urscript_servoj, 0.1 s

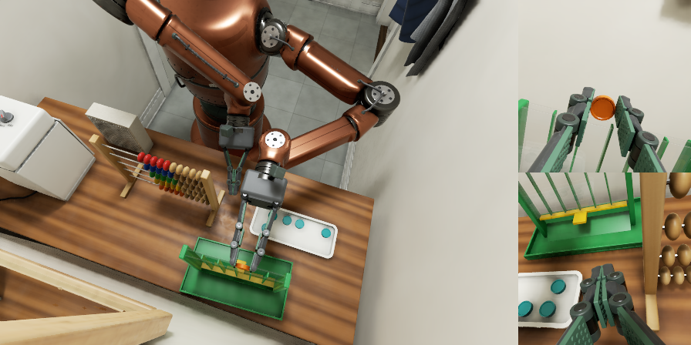R joints 147 7 -106 87 -110 60 -69, 608 270 122, 80 20 -57, 25 -97 0, 0. L joints 55 85 -43 117 -6 -50 95, 805 377 298, 100 6 0, 6 -100 0, 28. Torso joints 178. Camera 883 405 867, -42 -10 -90, -31 95 4
servoj([2.5590, 0.1155, -1.8426, 1.5123, -1.9156, 1.0493, -1.2001]) # right
rq_move(255) # right
servoj([0.9655, 1.4772, -0.7488, 2.0440, -0.1021, -0.8690, 1.6556]) # left
rq_move(203) # left
set_torso([0.178])

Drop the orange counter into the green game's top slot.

servoj([0.9510, 1.4675, -0.7483, 2.0404, -0.1239, -0.8687, 1.6637]) # left
rq_move(222) # left
